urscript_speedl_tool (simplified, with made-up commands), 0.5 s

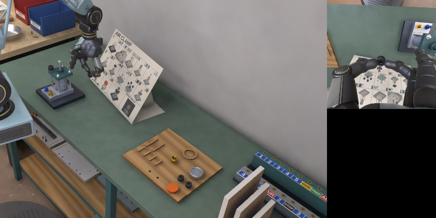R -228 963 1460, 1 100 -1, -70 1 72, 16, tips 0 -22 159, 30 98 176, 0 17 160, -30 103 173. Camera 1187, 6 61 79, 100 -10 0

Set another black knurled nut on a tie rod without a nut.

speedl(in_tool([0.002, 0.218, -0.031, 0.00, 0.01, -0.25]), a=5)
rq_move(253)
set_thumb([0.000, 0.000, 0.000])
set_index([0.000, -0.001, -0.002])
set_middle([0.000, 0.001, 0.002])
set_ring([0.000, 0.000, 0.000])
